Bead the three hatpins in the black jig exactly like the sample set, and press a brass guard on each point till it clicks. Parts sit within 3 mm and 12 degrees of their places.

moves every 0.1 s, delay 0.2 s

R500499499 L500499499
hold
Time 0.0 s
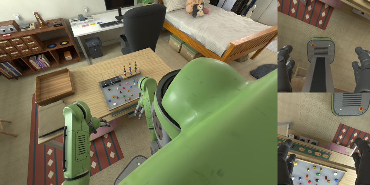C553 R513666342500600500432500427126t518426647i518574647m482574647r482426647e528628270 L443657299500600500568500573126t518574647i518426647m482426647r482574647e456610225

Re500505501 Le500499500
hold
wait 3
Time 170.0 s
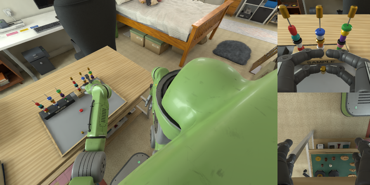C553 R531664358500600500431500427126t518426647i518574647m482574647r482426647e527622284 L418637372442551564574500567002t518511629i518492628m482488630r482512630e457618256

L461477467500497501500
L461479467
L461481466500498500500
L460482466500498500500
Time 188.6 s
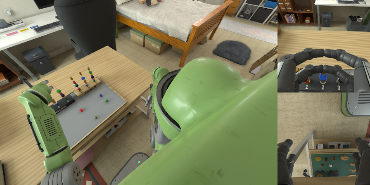C553 R531664358500600500431500427126t518426647i518574647m482574647r482426647e527622284 L368614345437550559569500573000t518507630i518494630m482494631r482506631e438616246

L500508498
L500510499
L500511498m500503498r500497498
L500512498
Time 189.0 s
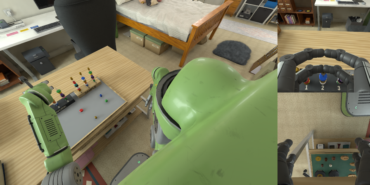C553 R531664358500600500431500427126t518426647i518574647m482574647r482426647e527622284 L368615345437549560569500573000t518507630i518494630m482494630r482506630e438617246

hold
Lt500499499
hold
Li500503499r500498499
L501508498t500500499i500501499m500501499r500499500
L501501498t500505500i500494500m500494500r500506501
L507498494t500511501i500487500m500486501r500514501
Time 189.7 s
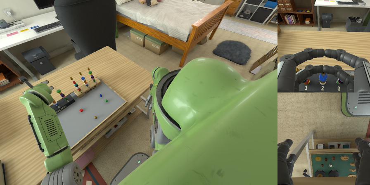C553 R531664358500600500431500427126t518426647i518574647m482574647r482426647e526622284 L367615346437549560569500573000t518508630i518495630m482494630r482506629e438617246

L518497489t500513502i500485501m500485501r500516501
L531501484t500509501m500489501r500514501
L541508482t500504500m500495500r500506500
L547515483500501500500i500498500m500499500r500501500
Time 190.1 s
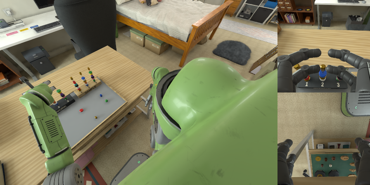C554 R531664358500600500432500427126t518426647i518574647m482574647r482426647e527622284 L372614343437551559569500572016t518517631i518485630m482483630r482516630e441618244

L548518484500502500500
L548520486500502500500
L548522487500502500500
L548523487500502500500t500499500m500501500r500499500
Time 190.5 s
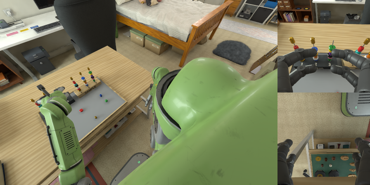C553 R531664358500600500431500427126t518426647i518574647m482574647r482426647e527622284 L391620336438550561570500571026t518521631i518479631m482478631r482522630e450625233

L547524488500502500500
L547526488500502500500
L545528489500502500500
L540530491500502500500
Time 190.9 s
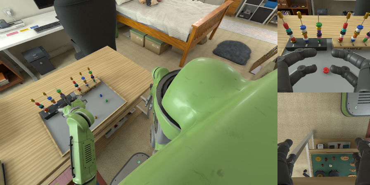C553 R531664358500600500431500427126t518426647i518574647m482574647r482426647e527622284 L412630331440550562572500569025t518521631i518479631m482479631r482521630e457630222

L533531492
L523528494500501499500
L512521497
L504512498
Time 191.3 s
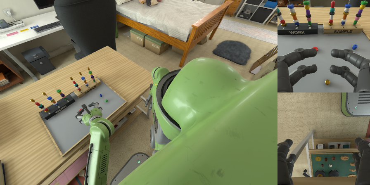C553 R531664358500600500431500427126t518426647i518574647m482574647r482426647e527622284 L429643327441550564574501568025t518520631i518479631m482479631r482521630e460633213

hold
L500501499
hold
hold
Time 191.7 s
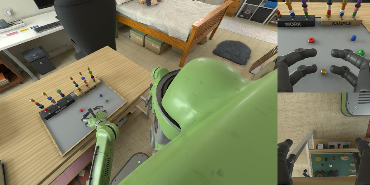C553 R531664358500600500431500427126t518426647i518574647m482574647r482426647e527622284 L433649326442550564574500567025t518520631i518479631m482479631r482521630e460634211

L500506499t500495500i500505500m500506500r500495500
L500512499t500490500m500510500r500490500
L500512499t500496500i500505500m500505500r500495500
L500509498t500498500i500505500m500505500r500495500
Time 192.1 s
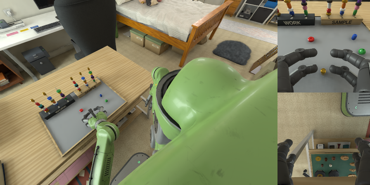C553 R531664358500600500431500427126t518426647i518574647m482574647r482426647e527622284 L433652327442550564574500567021t518518631i518481631m482482631r482519630e460634211

L500505498t500499500i500505500m500503500r500497500
Li500505500
L500500499t500501499i500501499m500501499r500499499
Lt500500498i500503497m500504497r500496497
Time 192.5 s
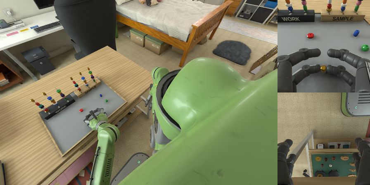C553 R531664358500600500431500427126t518426647i518574647m482574647r482426647e527622284 L433655326442550564574500567010t518513631i518487631m482487631r482513631e460635211

hold
Lt500498499i500503499m500506498r500495498
hold
hold
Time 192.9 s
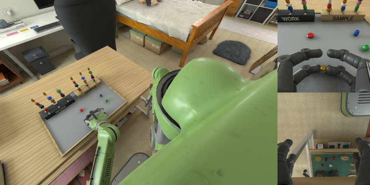C553 R531664358500600500431500427126t518426647i518574647m482574647r482426647e527622284 L433655326442550564574500567007t518513629i518490628m482488630r482512630e460635211

L500496499m500505498
L500491499
L498479500
L495468501
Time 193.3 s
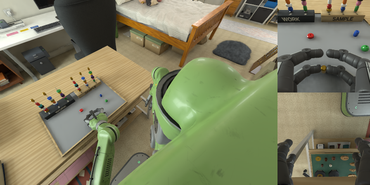C553 R531664358500600500431500427126t518426647i518574647m482574647r482426647e527622284 L433654326442550564574500567004t518512629i518491629m482489631r482512630e460635211

L488460504500499500500
L480458507
L472460510500498500500
L468463512500497500500
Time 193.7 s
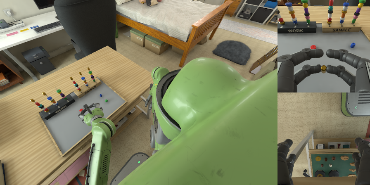C553 R531664358500600500431500427126t518426647i518574647m482574647r482426647e527622284 L429640328442550564574500568004t518512629i518492629m482489631r482512630e460633214

L464467514
L462471515500498501500
L461475516500498501500
L460477518500498500500
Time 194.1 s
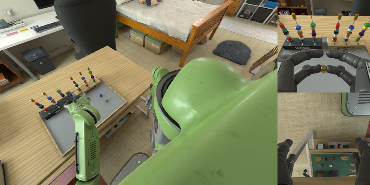C553 R531664358500600500431500427126t518426647i518574647m482574647r482426647e527622284 L414624334440551562572500570004t518512629i518492629m482489631r482512630e458628225

L458480519501498500500
L459484520501498500500
L463489520
L469493518500499500500
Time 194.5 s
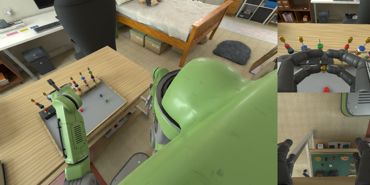C553 R531664358500600500431500427126t518426647i518574647m482574647r482426647e527622284 L396615343438550560569501572004t518512629i518492629m482489631r482512630e452622238

L479497514
L489500508
L496501503
hold
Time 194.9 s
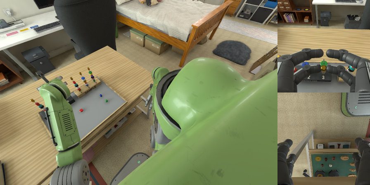C553 R531664358500600500431500427126t518426647i518574647m482574647r482426647e527622284 L384613351437551559568501573004t518512629i518492629m482489631r482512630e445615248

hold
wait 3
L500500499
hold
hold
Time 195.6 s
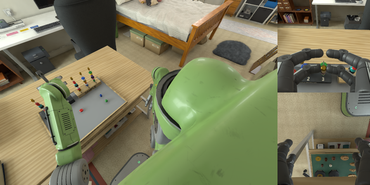C553 R531664358500600500431500427126t518426647i518574647m482574647r482426647e527622284 L383613351437551559569501573004t518512629i518492629m482489631r482512630e445616249

hold
L496499503
L491499507
L489500508
